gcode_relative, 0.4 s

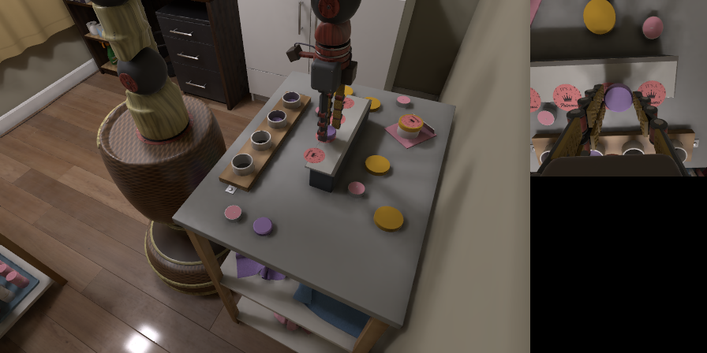R 525 -163 113, 2 0 -100, -38 -93 0, 41. Base. Camera 476 -729 601, -12 64 -76, 99 10 -7

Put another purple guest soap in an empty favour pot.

G91 G1 X-88.0 Y15.3 Z-6.3 A0.0 B0.0 C0.0 S35.4
